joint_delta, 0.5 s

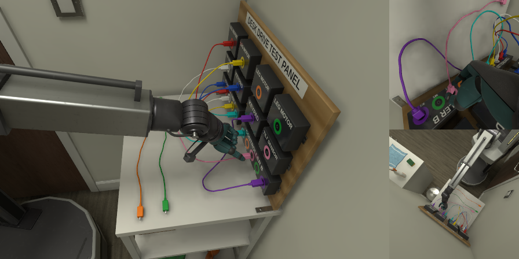R joints -16 76 233 20 -40 -132, 846 244 99, 83 -13 -54, -25 79 -56, 7, tips 17 29 121, 16 67 123, 6 35 84, -8 31 75, -18 31 66. Torso joints 710. Base. Camera 758 -191 644, -7 69 -72, 99 13 2

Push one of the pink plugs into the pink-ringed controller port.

R501501504500500500501t500500500i500500500m500500501r500500501l500501503 B500500500
